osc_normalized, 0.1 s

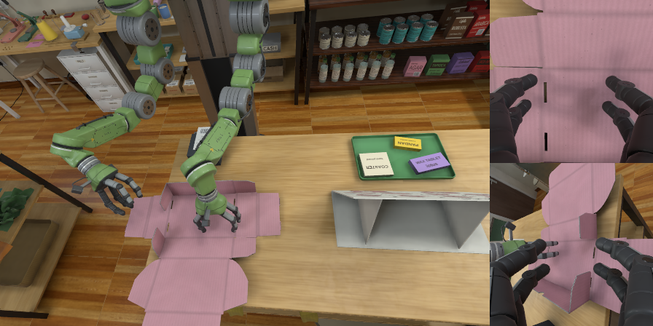R 652 -185 159, 51 66 -56, 16 -71 -69, 60, tips 18 -38 146, 18 38 146, -18 37 146, -18 -38 147. L 677 75 39, 24 2 -97, 1 -100 -2, 83, tips 19 49 147, 18 -50 147, -18 -62 146, -18 51 147. Base. Camera 956 289 829, -54 -15 -83, -5 99 -14

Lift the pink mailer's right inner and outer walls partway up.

[-0.144, -0.034, -0.043, 0.112, 0.140, -0.134, 0.05, 0.000, 0.000, 0.000, 0.000, 0.000, 0.000, 0.000, 0.000, 0.000, 0.000, 0.000, 0.000, 0.000, 0.073, 0.022, -0.008, -0.066, -0.001, -0.01, 0.000, -0.081, 0.000, 0.000, 0.107, -0.013, 0.000, 0.112, -0.007, 0.000, -0.109, -0.012, 0.000, 0.000, 0.000]
